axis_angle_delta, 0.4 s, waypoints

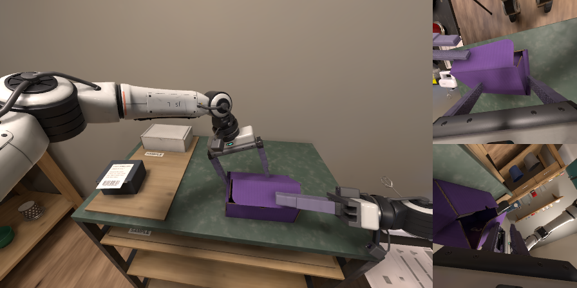R 434 -109 1029, 14 98 -15, -74 20 64, 29. L 537 -24 991, 3 -37 -93, -3 93 -37, 126. Base. Camera 154 13 1375, 81 12 -57, 15 -99 0

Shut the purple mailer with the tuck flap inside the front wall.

right position: 0.7 0.0 -1.9; rotation: 0.03 -1.00 0.00 19.1; gripper: 3.0
left position: -0.1 0.1 -2.0; rotation: -0.92 0.31 -0.24 1.9; gripper: 12.8
base: 0.0 0.0 0.0
